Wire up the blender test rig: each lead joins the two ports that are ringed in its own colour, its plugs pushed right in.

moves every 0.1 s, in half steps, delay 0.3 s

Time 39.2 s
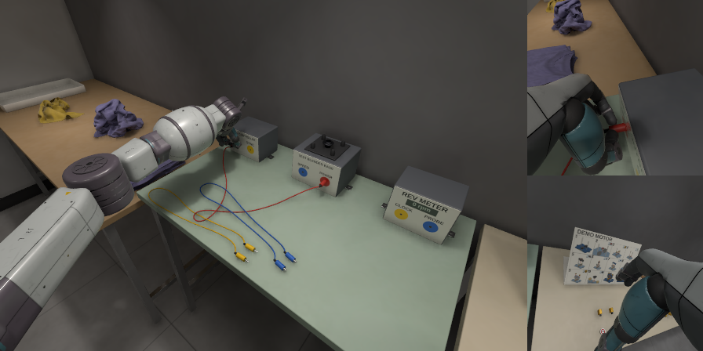C538 R611555276500600500596500528119t521486652i530630654m506630655e597557168 L463645494536590525581483444003t521459632i527427635m509444579e403596368

L474472447500518500500t502500500m500500507
L474474427498526500500t501499500m500501506
L480478415498532500500m500501505e374494477
L490478410498536500500e390492477
L499482407498538500500e402496475
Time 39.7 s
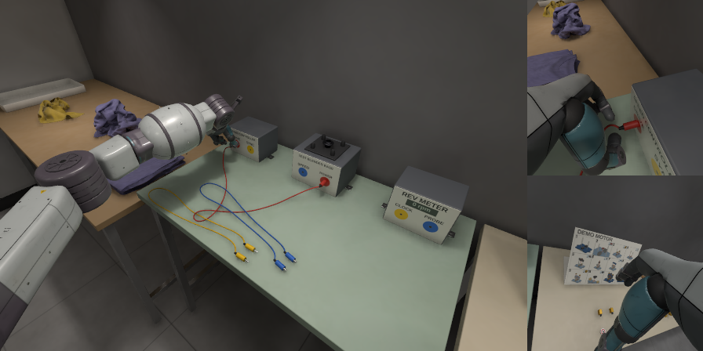C538 R611555276500600500596500528119t521486652i530630654m506630655e597557168 L459640484538590521575484436013t524465633i526419635m509445590e384594366

L505484406496538498500m500500501e414498474
L507488406496538498500e423498473
L511490405498538500500
L513492405498538500500
L517494405496538500500
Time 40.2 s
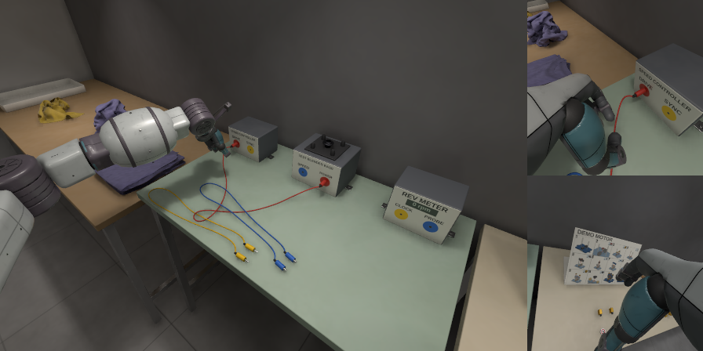C538 R611555276500600500596500528119t521486652i530630654m506630655e597557168 L458635460543590509552484416012t524464633i526419635m509445593e359592360

L517498407496538500500
L518500410498538498500
L518502410498536498500
L520504410498536500500e468496482
L522508410498538500500e470494482
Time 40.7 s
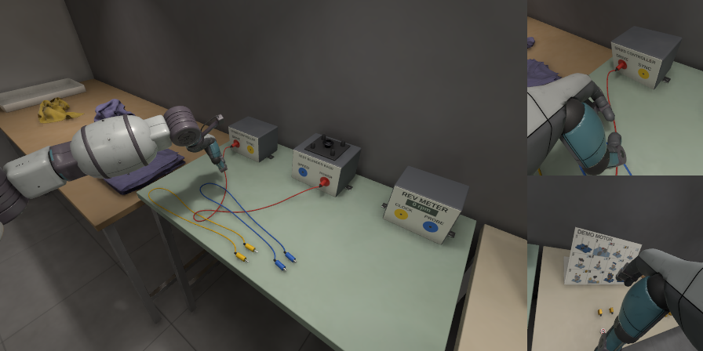C538 R611555276500600500596500528119t521486652i530630654m506630655e597557168 L462634436543590495522484404012t524464633i526419635m509445593e345594354

L522508410498538500500
L525512406496538500500
L525516406496538500500
L527518408498538498500
L526518410498538498500
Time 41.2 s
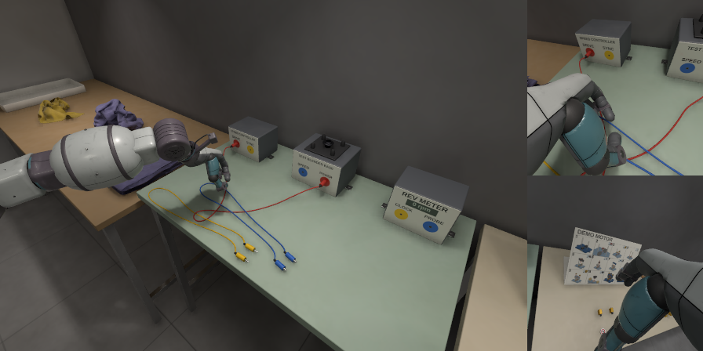C538 R611555276500600500596500528119t521486652i530630654m506630655e597557168 L467636412538590481491484402012t524464633i526419635m509445593e338593350

L526524412498536500500
L528526417498536500500
L527530423498534500500e504500502
L526532431498532500500
L523532444498524498500
